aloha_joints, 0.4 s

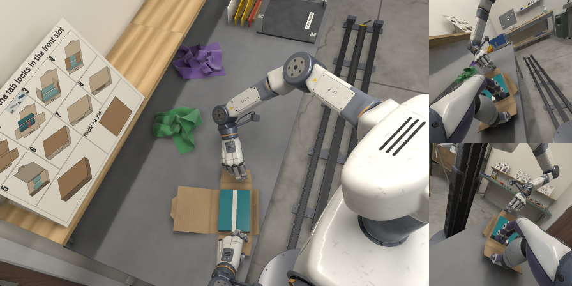R joints 76 26 -126 62 -23 75 65, 432 -132 49, -37 12 -92, -54 78 32, 29, tips 15 20 126, 24 64 125, 6 64 125, -10 40 66, -21 39 60. L joints 62 56 -128 123 -56 -19 119, 285 79 48, -2 -40 -92, -54 78 -33, 31, tips 14 -18 126, 24 -64 125, 6 -64 125, -10 -40 66, -21 -39 60. Torso joints 809. Base. Camera 136 263 1132, 37 -35 -86, -79 -61 -9
[1.085, 0.983, -2.232, 2.150, -0.985, -0.332, 2.079, 0.33, 0.014, -0.018, 0.126, 0.024, -0.064, 0.125, 0.006, -0.064, 0.125, -0.010, -0.040, 0.066, -0.021, -0.039, 0.060, 1.332, 0.447, -2.191, 1.090, -0.396, 1.313, 1.126, 0.30, 0.015, 0.020, 0.126, 0.024, 0.064, 0.125, 0.006, 0.064, 0.125, -0.010, 0.040, 0.066, -0.021, 0.039, 0.060, 0.809, 0.000, 0.000, 0.000]

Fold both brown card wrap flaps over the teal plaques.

[1.036, 1.023, -2.232, 2.255, -0.822, -0.541, 1.728, 0.07, 0.016, -0.043, 0.121, 0.024, -0.065, 0.126, 0.006, -0.064, 0.125, -0.010, -0.040, 0.066, -0.021, -0.039, 0.059, 1.313, 0.604, -2.071, 1.246, -0.462, 1.190, 1.058, 0.07, 0.015, 0.042, 0.121, 0.024, 0.064, 0.125, 0.006, 0.064, 0.125, -0.010, 0.040, 0.066, -0.021, 0.039, 0.059, 0.810, 0.000, 0.000, 0.000]
